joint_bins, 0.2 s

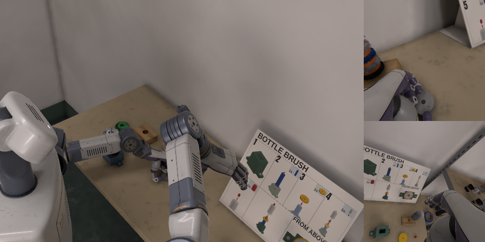R joints 111 11 -81 96 -106 97 -97, 518 59 1213, 0 0 -100, 100 0 0, 96, tips 15 -12 123, 21 106 124, 4 106 125, -13 107 122, -28 104 102. L joints -23 36 23 104 53 -50 19, 431 456 797, 18 -38 -91, -90 -43 0, 21, tips 17 -21 106, 17 -72 107, 6 -44 72, -10 -40 63, -21 -40 57. Torso joints 725. Base. Camera 299 -742 2116, 11 75 -65, 99 -12 3

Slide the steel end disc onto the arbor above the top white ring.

128 128 128 128 128 128 128 255 128 128 128 128 128 128 128 128 128 128 128 128 128 128 128 127 129 130 132 128 125 131 15 128 126 128 128 129 128 128 128 126 128 128 126 128 127 127 128 128 128 128
